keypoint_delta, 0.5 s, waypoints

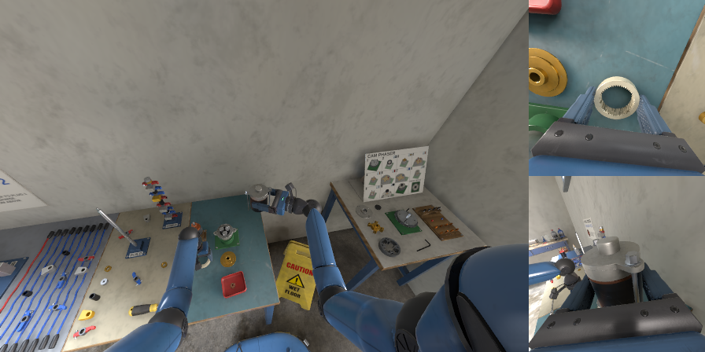R -25 631 507, -94 9 33, 33 0 95, 75. L -297 918 362, 0 100 0, -98 0 -19, 71. Base. Camera 939, 0 70 71, 100 0 0

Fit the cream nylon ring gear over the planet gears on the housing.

R500498499504498509497497490 L516438516509499502490499498 B500500500
